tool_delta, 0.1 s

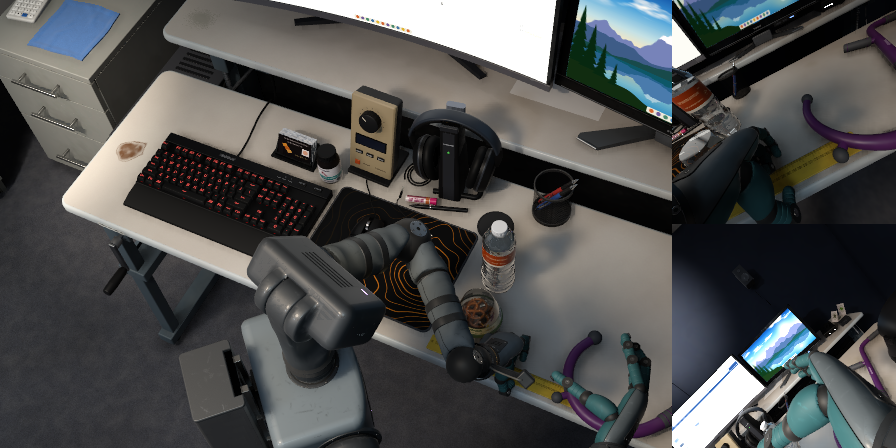R 219 1307 621, -40 8 91, 91 -8 40, 96, tips 15 -12 123, 21 106 124, 4 106 125, -13 107 122, -28 104 102. L 136 1666 772, 21 97 -11, -47 0 -88, 27, tips 16 -17 107, 16 -76 108, 6 -43 74, -10 -40 66, -21 -39 60. Camera 1684, -10 82 56, 99 13 0

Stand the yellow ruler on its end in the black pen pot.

R500500500500500500500 L499498500500500500501t500501500i500500500m500500500r500500500l500500499
